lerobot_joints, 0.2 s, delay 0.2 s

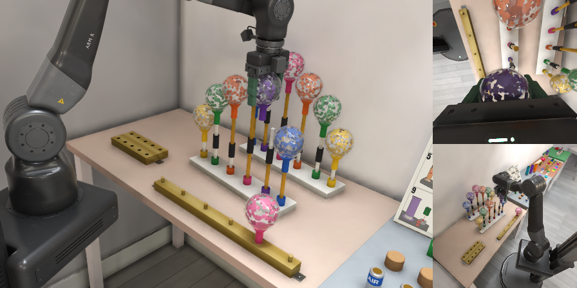R joints 38 35 68 0 76 76, 448 -391 320, 0 1 -100, 91 -42 0, 80. Torso joints 458. Base. Camera -518 -669 661, 83 35 -43, 41 -91 4
{"j1.pos": 38.5, "j2.pos": 35.4, "j3.pos": 68.3, "j4.pos": 0.3, "j5.pos": 76.5, "j6.pos": 76.1, "grip.pos": 72, "t1.pos": 458.0, "forward.pos": 0.0, "left.pos": 0.0, "turn_left.pos": 0.0}

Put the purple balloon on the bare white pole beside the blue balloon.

{"j1.pos": 39.4, "j2.pos": 38.6, "j3.pos": 60.0, "j4.pos": -0.3, "j5.pos": 81.4, "j6.pos": 75.5, "grip.pos": 69, "t1.pos": 458.1, "forward.pos": -0.1, "left.pos": 0.0, "turn_left.pos": 0.0}
